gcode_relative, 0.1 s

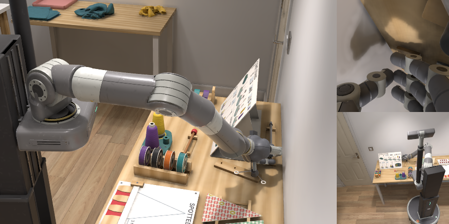R 812 179 53, 67 52 -53, -74 50 -46, 0, tips 0 -10 176, 30 5 177, 0 10 179, -30 9 177. Base. Camera 416 -1146 1010, 0 86 -51, 100 1 1

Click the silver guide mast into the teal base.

G91 G1 X-0.2 Y-0.4 Z-0.1
